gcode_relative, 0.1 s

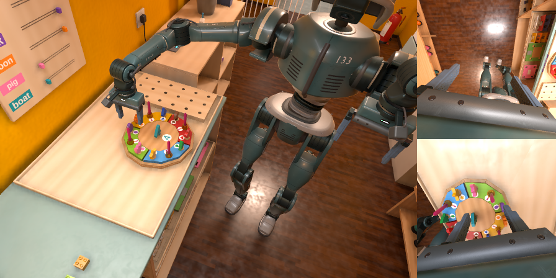R 475 -502 189, -1 0 -100, 26 -97 0, 70. L 357 201 438, 0 0 -100, 0 -100 0, 110. Base. Camera 950 80 911, -59 -31 -75, -55 83 10

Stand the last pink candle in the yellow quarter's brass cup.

T1 G91 G1 X20.5 Y8.2 Z3.7
